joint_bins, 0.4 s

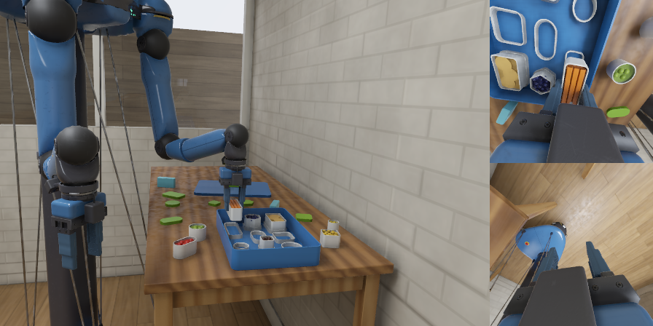R joints 37 -5 119 0 -113 -36, 330 -399 107, 1 0 -100, 0 -100 0, 56. L joints -17 7 102 0 -109 -41, 456 97 92, 0 0 -100, -85 -53 0, 35. Torso joints 788. Base. Camera 862 -929 434, -34 92 -18, 94 35 4

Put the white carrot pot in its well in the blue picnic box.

128 128 128 128 128 128 152 128 125 109 128 150 128 0 128 128 128 128
